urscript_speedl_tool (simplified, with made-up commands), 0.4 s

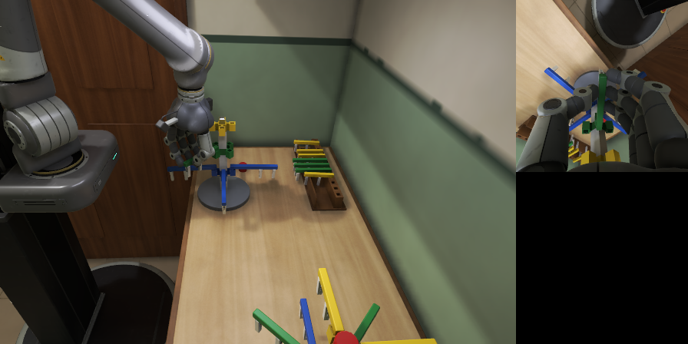R -154 467 714, -6 99 8, -78 -10 61, 6, tips 0 -15 175, 30 14 178, 0 14 178, -30 13 178. Base. Camera 675, 2 58 81, 100 -4 0

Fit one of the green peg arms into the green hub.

speedl(in_tool([0.000, 0.000, 0.000, 0.00, 0.00, 0.00]), a=5)
rq_move(236)
set_thumb([0.000, -0.062, 0.026])
set_index([0.000, 0.036, 0.011])
set_middle([0.000, 0.038, 0.013])
set_ring([0.000, 0.037, 0.012])
set_base([0.000, 0.000, 0.000])
